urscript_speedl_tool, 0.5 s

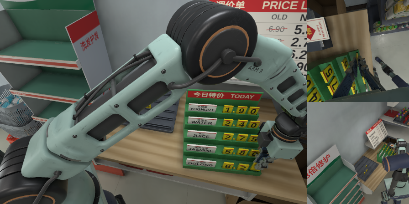R 348 580 279, 1 100 0, -14 1 -99, 5. Base. Camera 658, -4 68 73, 100 5 0

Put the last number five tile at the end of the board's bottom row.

speedl(in_tool([-0.002, -0.002, 0.013, 0.00, 0.00, 0.00]), a=5)
rq_move(255)
set_base([0.000, 0.000, 0.000])
